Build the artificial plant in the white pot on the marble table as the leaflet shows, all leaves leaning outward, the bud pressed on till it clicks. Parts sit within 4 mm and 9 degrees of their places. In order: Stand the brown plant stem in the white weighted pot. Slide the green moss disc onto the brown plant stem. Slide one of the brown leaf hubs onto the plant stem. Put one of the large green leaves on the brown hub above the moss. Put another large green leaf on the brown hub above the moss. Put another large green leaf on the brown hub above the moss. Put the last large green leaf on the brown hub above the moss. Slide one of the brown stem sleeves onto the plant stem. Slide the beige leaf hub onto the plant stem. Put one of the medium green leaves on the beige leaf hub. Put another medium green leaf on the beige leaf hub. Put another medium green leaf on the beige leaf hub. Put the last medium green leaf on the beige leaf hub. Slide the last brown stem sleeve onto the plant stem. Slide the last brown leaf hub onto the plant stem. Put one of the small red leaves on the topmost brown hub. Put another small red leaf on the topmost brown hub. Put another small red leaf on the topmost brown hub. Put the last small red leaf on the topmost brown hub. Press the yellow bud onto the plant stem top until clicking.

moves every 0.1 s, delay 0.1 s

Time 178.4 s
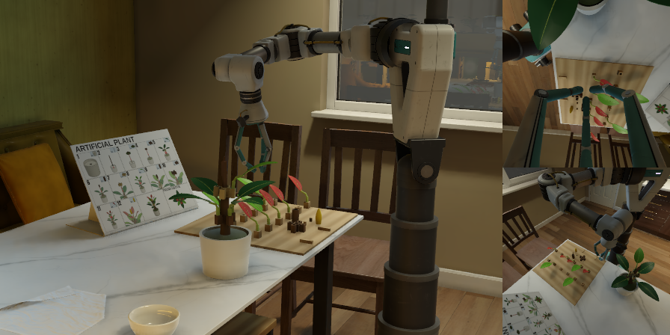C512 R508617764513598517440494580015t500486700i512507699m488507699e540528830

R512551544500504499500
R511552541500504499500
R510551536
R509548530501502500500
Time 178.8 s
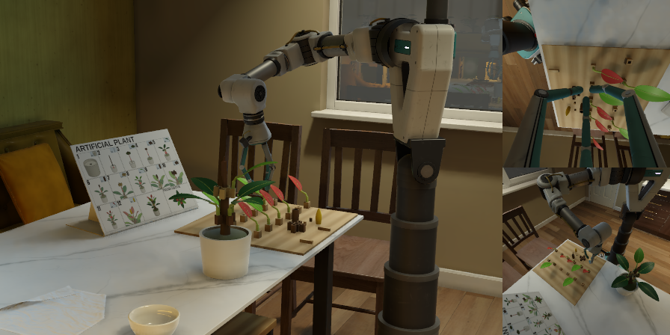C512 R512635779516597516444495583015t500486700i512507699m488507699e549533835

R508539523
R506529516
R504517509500501500500
hold
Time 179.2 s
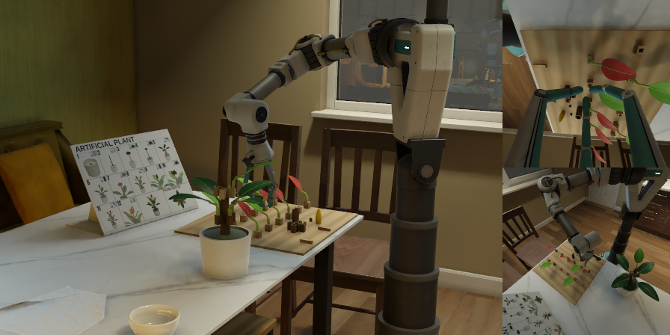C512 R514647787516597517445494583015t500486700i512507699m488507699e551535836

R501501501
hold
hold
R502508502
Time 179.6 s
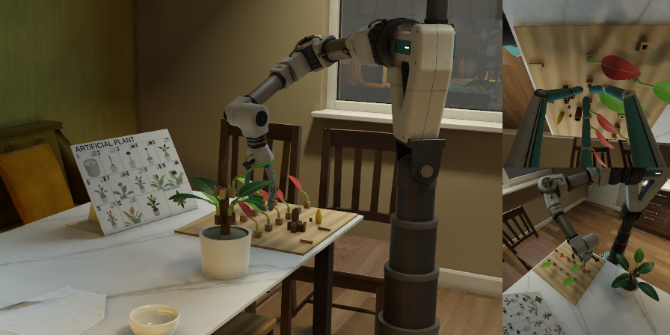C512 R514649788516597517446495584015t500486700i512507699m488507699e552535836

R503517505
R504523508
R504523509
R502519508
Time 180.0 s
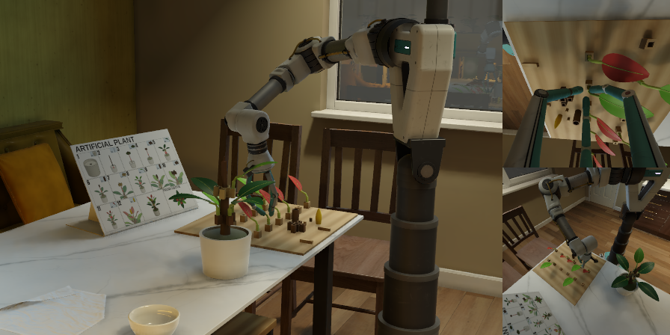C512 R515656791516597517446495584015t500486700i512507699m488507699e552537836

R501516506
R500510503
hold
R501501500
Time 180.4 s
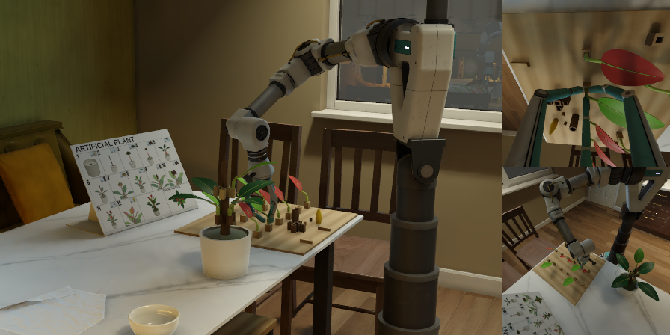C512 R515661792516597517446495584015t500486700i512507699m488507699e551539835

hold
Rt500503500i498499500m502499500
Rt500505500i496498500m504498500
Rt500505500
Rt500505500i496498500m504498500
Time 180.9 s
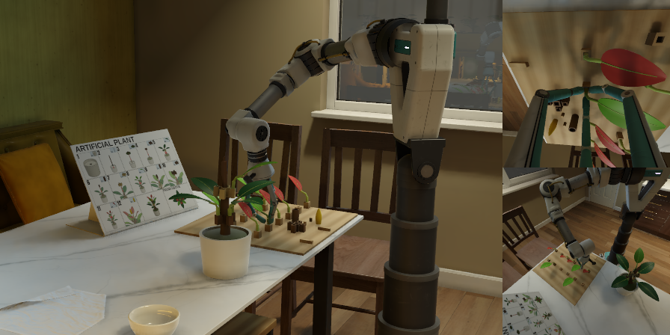C512 R515661793516597517446495584011t500489700i511506699m489506699e551539835

Rt500501500i496498500m501500500
Ri496498500
Rt500505498i496497498m505497498
Rt500508497i494496497m509495497
